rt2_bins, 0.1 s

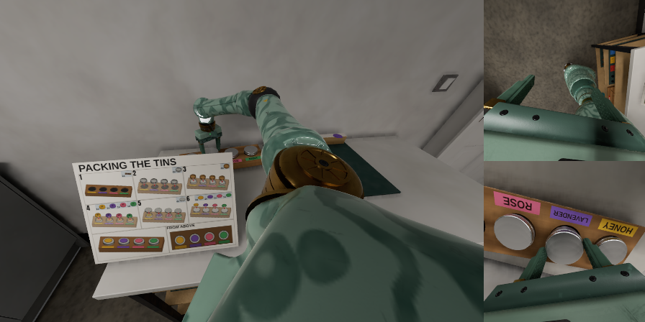R 443 -626 83, 1 0 -100, 50 86 0, 70. L 360 309 328, 0 0 -100, 0 -100 0, 110. Base. Head -70 39. Camera 85 -81 536, 27 -73 -63, -94 -34 0

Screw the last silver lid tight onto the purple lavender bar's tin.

0 127 128 125 128 128 128 115 128 128 128 128 128 128 0 128 128 128 128 128
